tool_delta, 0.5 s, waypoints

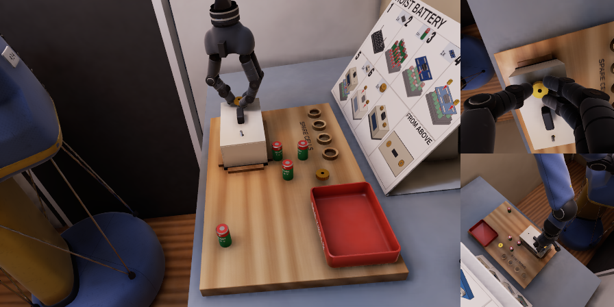R -40 390 677, 0 100 0, 96 0 -30, 13, tips 0 -18 176, 15 18 177, -15 19 177. Base. Camera 515, -9 64 76, 99 15 0

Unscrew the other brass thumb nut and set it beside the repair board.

R503499481500500503487t500505498i500496499m500496499 B500500500
